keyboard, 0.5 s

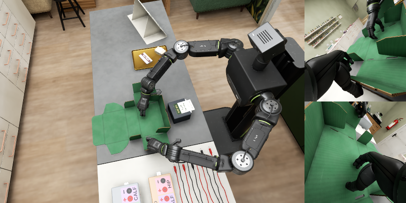R -96 1142 592, -1 100 0, -39 -1 -92, 48, tips 12 7 104, 19 69 105, 5 67 104, -8 34 54, -18 33 49. L -43 1086 346, -20 97 13, 81 24 -54, 32, tips 10 -7 91, 13 -68 91, 5 -37 62, -8 -35 55, -18 -33 50. Base. Camera 1156, -4 86 50, 100 4 0

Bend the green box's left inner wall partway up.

R> x1 L> a1 w3 x14 thumb 2 -4 -1
